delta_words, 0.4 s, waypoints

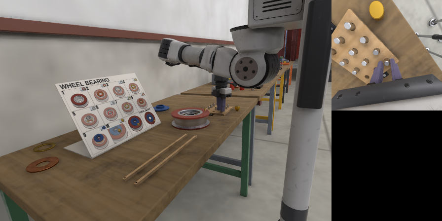R 290 291 1058, -1 100 2, 44 2 -90, 20. Base. Camera 324, -2 25 97, 100 7 0

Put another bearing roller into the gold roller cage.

R up 9 tipaway 0 close 10 B500500500
